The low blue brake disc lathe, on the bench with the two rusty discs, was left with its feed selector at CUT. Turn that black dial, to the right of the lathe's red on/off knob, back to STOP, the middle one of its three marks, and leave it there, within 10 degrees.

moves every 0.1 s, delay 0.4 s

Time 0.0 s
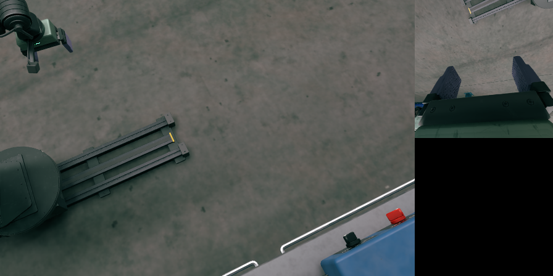C569 R382727406506599511404509475094e355679391

hold
R507500493498497498500
R517500483496493494500
R527499471493489490500
R535498460489484487500
R538496453485481487500
R538494449483480488500
R534493448482480489500
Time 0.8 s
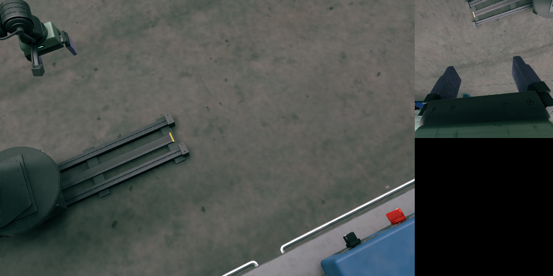C569 R387727401512599508406514467094e357679389

R531492447481481491500
R528491445479481494500
R525490444478481496500
R521489443477481499500
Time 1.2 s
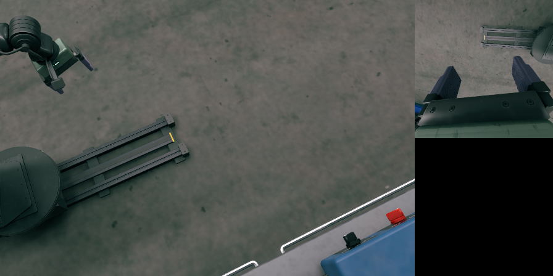C569 R403725380529595493423519439094e363679380

R518489442476481501500
R515489441476481503500
R512489441476482505500
R509488441476483507500
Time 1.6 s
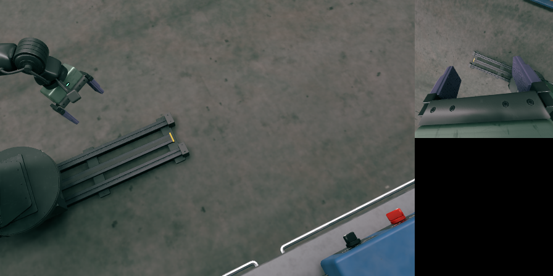C569 R414722356541588475446502416094e369679367

R505489441476484510500
R502489441476485512500
R499490440477485514500
R495491441478486516500
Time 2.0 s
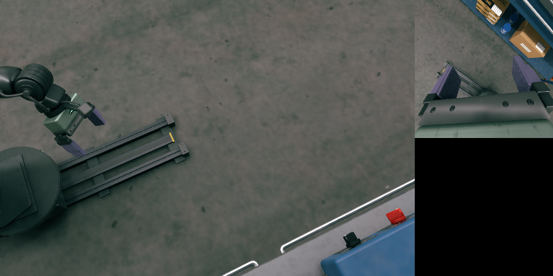C569 R420718333545580460469472409094e373679354

R492491441479487518500
R490492444481487518500
R488494448484489519500
R488496457487492516500
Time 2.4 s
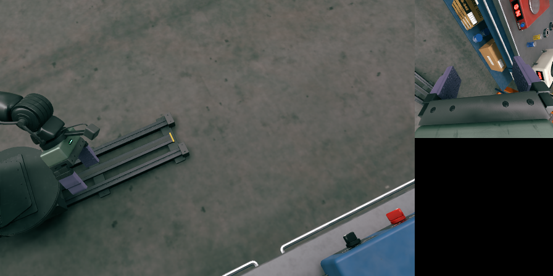C569 R421713304543571443503436423094e375679339

R491497469491494512500
R494498482495496508500
R497499493
hold
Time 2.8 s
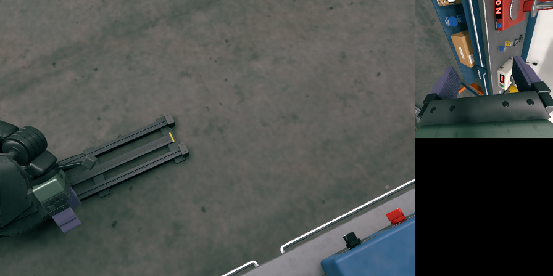C569 R416711281535565433535424445094e375679323

hold
hold
B502500500
B508500500
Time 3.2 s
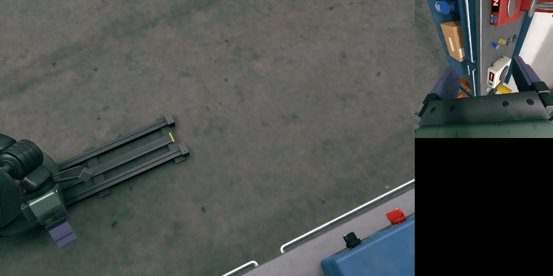C569 R414710274533564431545425452094e375679317

B516500500
B525500500
R501500500 B533501500
B540501500
B546500500
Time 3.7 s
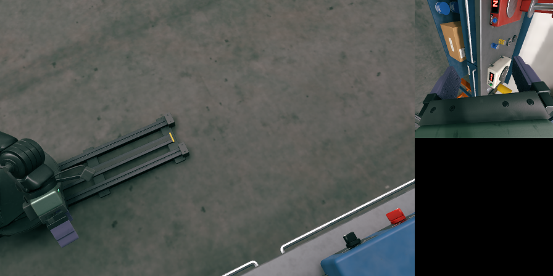C569 R415710274533564430544425452094e376679317

B552500501
B557501501
B561501500
B564500500
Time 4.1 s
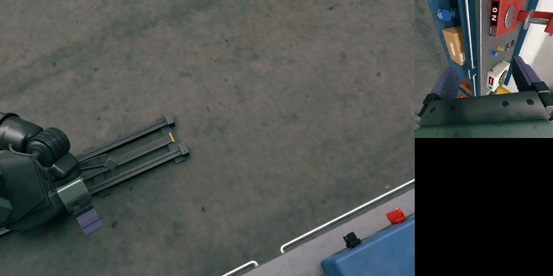C569 R430710281533564430545425452094e388679323

B567500500
B569501501
B570501501
B570500500
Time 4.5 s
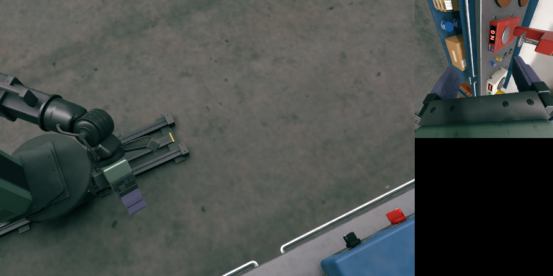C569 R453710292533564430545425452094e411679333

B569500500
B567501500
B563501500
B559500500
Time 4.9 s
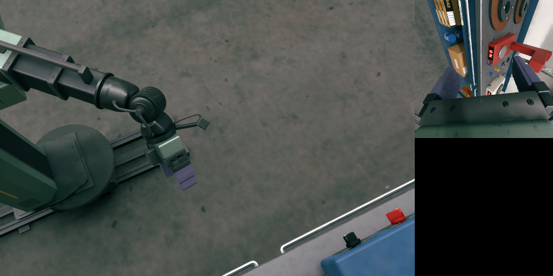C569 R482710305533564431545425452094e439679346

R499500499500500500500 B554500501
B549500501
B543500500
B536501500
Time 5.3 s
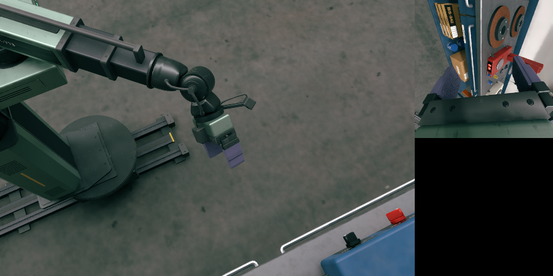C569 R508710317533564431545425452094e465679358

R500499500 B529501500
B521500500
B513499500
hold
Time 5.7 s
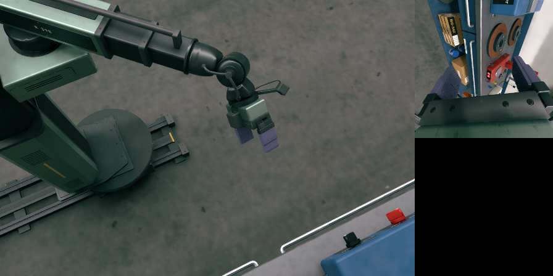C569 R527710326533564431545425452094e485679368

hold
hold
hold
hold
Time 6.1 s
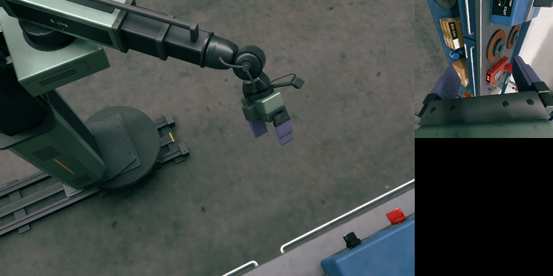C569 R535710329533564430545425452094e495679372

hold
R500500500
R500502500
R500506500e500506500
